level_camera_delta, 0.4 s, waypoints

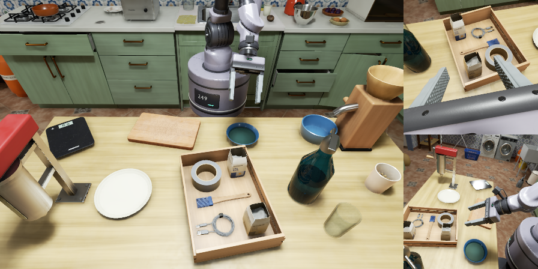R 149 446 634, -9 65 -75, -99 -12 1, 81. Camera 718, 0 70 72, 100 0 0

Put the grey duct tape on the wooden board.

R439550442521480499467
